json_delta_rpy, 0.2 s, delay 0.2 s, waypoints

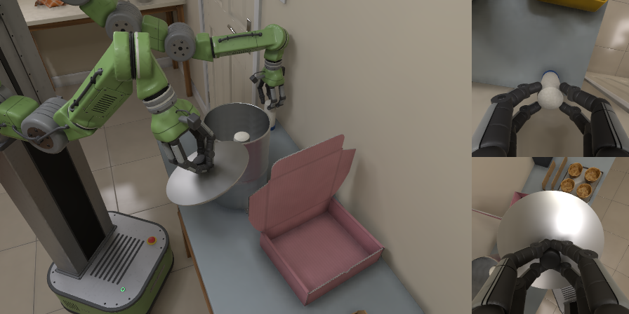R 592 -167 365, 42 2 -91, -37 -91 -20, 0, tips 20 -5 144, 18 6 145, -18 5 145, -18 -6 145. L 596 447 118, 0 0 -100, -73 68 0, 27, tips 18 22 147, 18 -21 146, -18 -22 147, -18 23 147. Base. Camera 832 -648 881, -24 69 -68, 95 32 -1

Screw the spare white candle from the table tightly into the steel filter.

{"right": {"position": {"x": 0.1, "y": 0.0, "z": 0.3}, "rotation": {"roll": -0.1, "pitch": 0.5, "yaw": 0.7}, "thumb": {"thumb_x": -1.1, "thumb_y": 20.5, "thumb_z": -12.4}, "index": {"index_x": 0.0, "index_y": -32.5, "index_z": -21.9}, "middle": {"middle_x": 0.0, "middle_y": -33.4, "middle_z": -22.5}, "ring": {"ring_x": 0.0, "ring_y": 34.9, "ring_z": -23.9}}, "left": {"position": {"x": -0.2, "y": 1.1, "z": -0.6}, "rotation": {"roll": -0.2, "pitch": 0.0, "yaw": 0.0}, "grip": 0.05, "thumb": {"thumb_x": 0.0, "thumb_y": -14.3, "thumb_z": -6.1}, "index": {"index_x": 0.0, "index_y": 21.2, "index_z": -8.1}, "middle": {"middle_x": 0.0, "middle_y": 23.2, "middle_z": -9.8}, "ring": {"ring_x": 0.0, "ring_y": -22.4, "ring_z": -9.1}}, "base": {"forward": 0.1, "left": -0.4, "turn_left": 0.0}}
